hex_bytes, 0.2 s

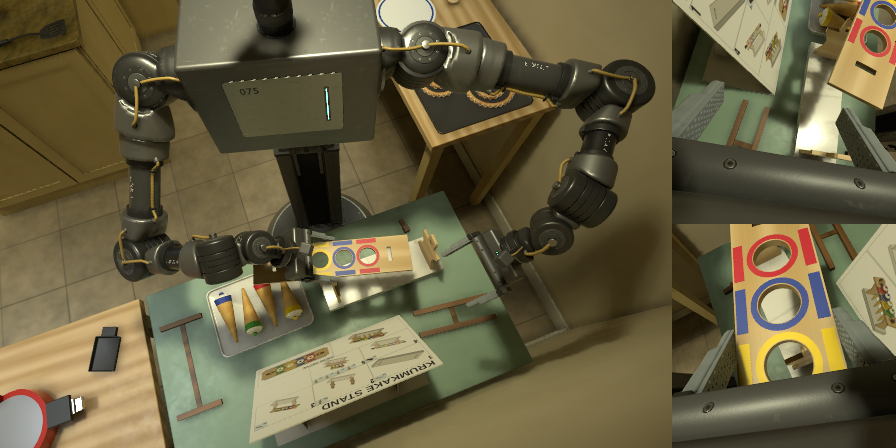R -42 927 279, 75 66 7, 9 0 -100, 90. L 244 863 216, -66 71 -25, -35 0 94, 110. Base. Camera 1149, -3 93 37, 100 3 0

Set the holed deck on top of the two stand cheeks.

9277E5A048E67F274146D800800800800800800002800800800
